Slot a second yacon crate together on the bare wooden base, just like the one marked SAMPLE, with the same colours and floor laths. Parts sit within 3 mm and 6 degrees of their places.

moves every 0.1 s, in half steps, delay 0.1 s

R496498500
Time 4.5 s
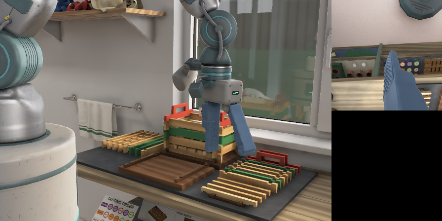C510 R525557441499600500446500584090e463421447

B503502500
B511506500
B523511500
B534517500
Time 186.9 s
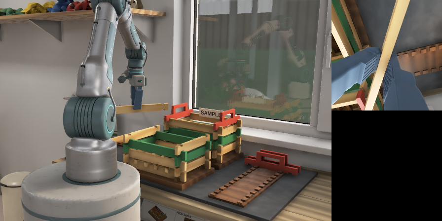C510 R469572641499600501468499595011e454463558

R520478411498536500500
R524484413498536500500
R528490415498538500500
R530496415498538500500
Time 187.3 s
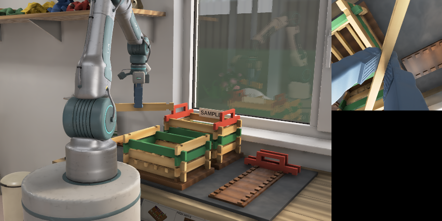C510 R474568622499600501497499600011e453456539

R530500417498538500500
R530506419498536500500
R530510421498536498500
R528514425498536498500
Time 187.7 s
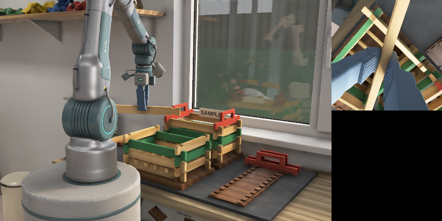C510 R480569605498600501524499597011e452453528

R525518429498534498500
R525522435498532500500
R525522439500530500500
R521524445500526498500
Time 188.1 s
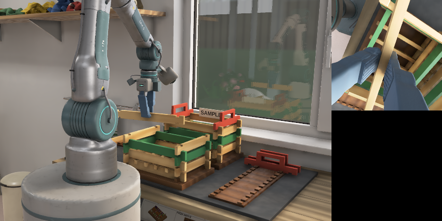C510 R486573591498600501547500588011e451452522

R516526453500522498500
R514528463498518498500
R511528472498514500500
R507526484
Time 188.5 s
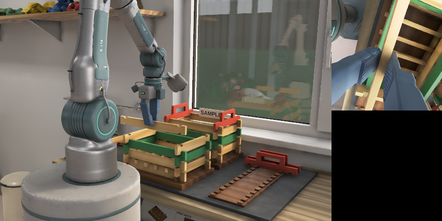C510 R489579583499600501560500580011e452452522

R500524492
R498514498
hold
hold
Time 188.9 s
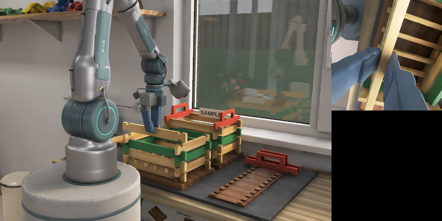C510 R490584582499600501561500579011e453453524

hold
R498506498502502500500
R500516498
R500522498
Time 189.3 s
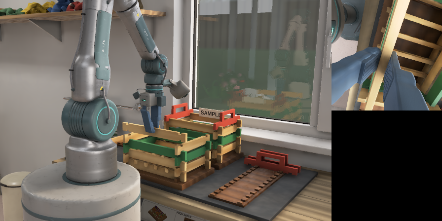C510 R490585582499600501562500579011e454453525

R500520498
R498516498
R498512498
R498506498
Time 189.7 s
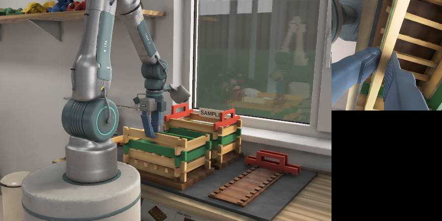C510 R490589582499600501562500579011e456453528

hold
hold
R500498500500500500510
R502498500500500500509
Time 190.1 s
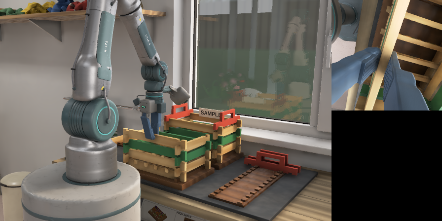C510 R490590582499600501562500579011e456454528

hold
hold
hold
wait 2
R498468498
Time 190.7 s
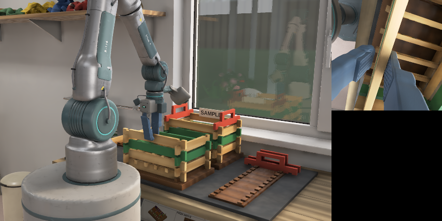C510 R490590582499600501562500579020e456454528

R498442502
R493438522500492498500
R486456547498484498500
R481476573496476498500
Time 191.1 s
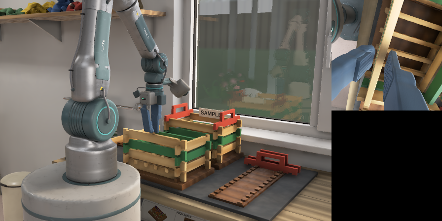C510 R490580585500600501559499581020e453453524

R478488589498472496500
R475498597498468496500
R471504603498466496500
R471512605500464494500
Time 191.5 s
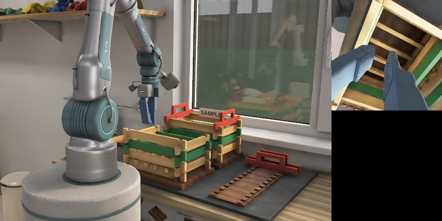C510 R485578603503600499541500591020e455455537

R471516605500462494500
R469520603500462494500
R469522603502464494500
R469524603502464494500
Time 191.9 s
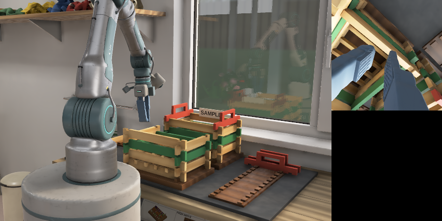C510 R479582626508600498515501599020e455462554

R469522601502464496500
R469524603502464496500
R467526601504464494500
R465526600504464494500
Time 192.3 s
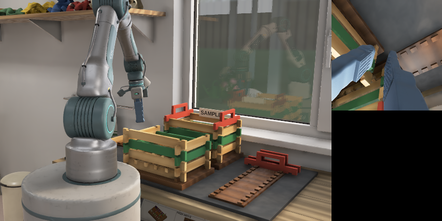C510 R473588647512599501490501599020e453471570

R463526600504462494500
R463526600504462494500
R463528600506462494500
R463528600506462494500
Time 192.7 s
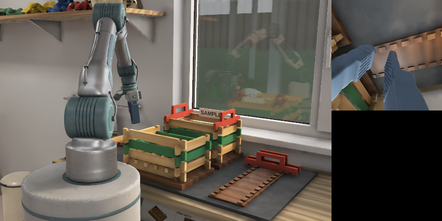C510 R465594668515599505464500593020e449483584

R461530598506462494500
R459532598506462494500
R459532598508462496500
R462534594508464496500
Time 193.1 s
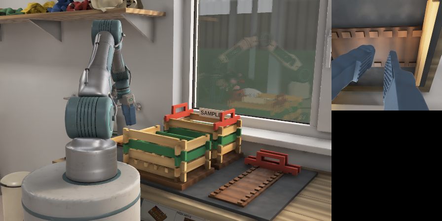C510 R458600686517598511443500582020e446494593

R464536588506466496500
R468536575506472498500
R475534559506478498500
R487528531506486498500
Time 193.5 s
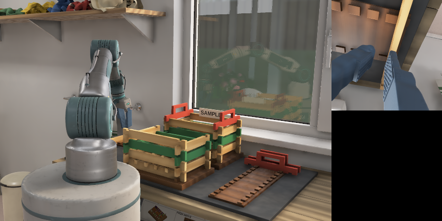C510 R449609706515597518424499565020e442515605

R496522510504494500500
R502510498
R502504498
hold
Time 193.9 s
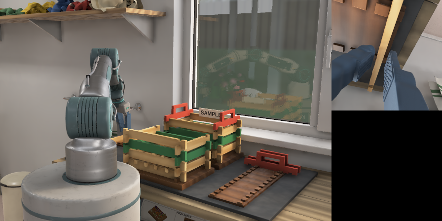C510 R448613709514597521421499562020e442517606

hold
R498508496
R498522494
R498540494
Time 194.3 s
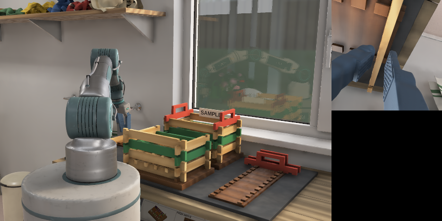C510 R448615709514597521422498562020e442518606

R500544496
R500534496
R502518496
hold
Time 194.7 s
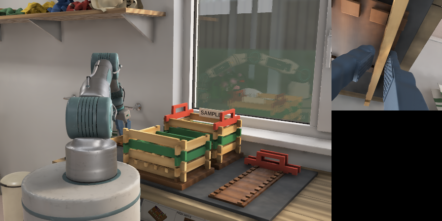C510 R448623709514597521422498562020e442522607

R502498496
R500496496500500500480
hold
hold
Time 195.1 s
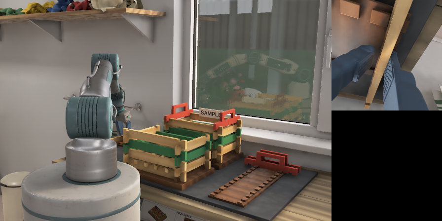C510 R449623709514597521422498562020e442522608

hold
hold
hold
hold
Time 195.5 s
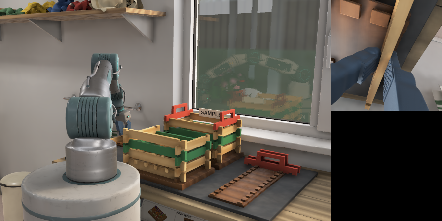C510 R448623709514597521422498562011e442522608

hold
hold
hold
R498496496
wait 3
R500474496
R500452494500498500500
R511432480500492500500
R522430461500484500500
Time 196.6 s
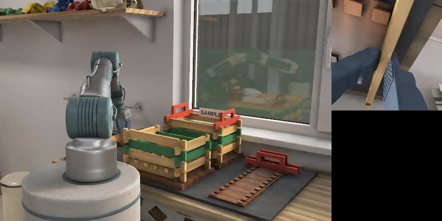C510 R448618708514597521421498561011e442516605

R535424446500476500500
R541424434498470500500
R545428428498466500500
R548432424498464500500
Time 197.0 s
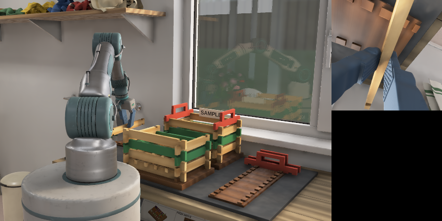C510 R456603697510597524411498545011e448495594

R550436420498464500500
R552440418498462500500
R552446416498462500500
R554450414498462500500
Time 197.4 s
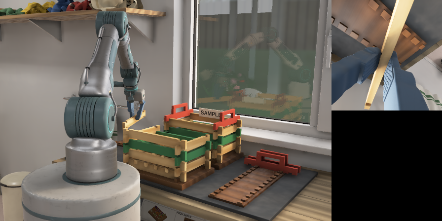C510 R465592684504596526403498523011e453483584

R554456414498464498500
R556460415498464498500
R556466415498462500500
R558470413498462500500
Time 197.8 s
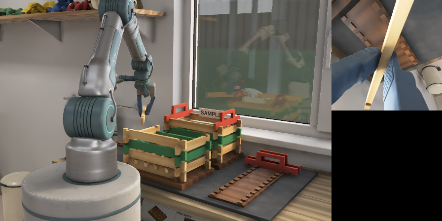C510 R478582664497596526400499493011e460469566

R558476411498462500500
R560480407498462500500
R562484407498462500500
R562488407498462500500
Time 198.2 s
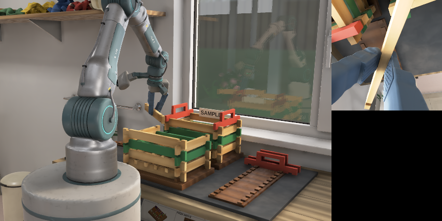C510 R488578649491596525405499469011e464465557

R562494407498462498500
R564498405498462498500
R562502409498462498500
R560506413498462500500
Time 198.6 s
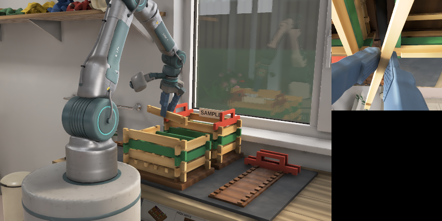C510 R503577628484596522419500441011e470461547

R551512426498462500500
R541518440498464500500
R524524463498476498500
R509524484
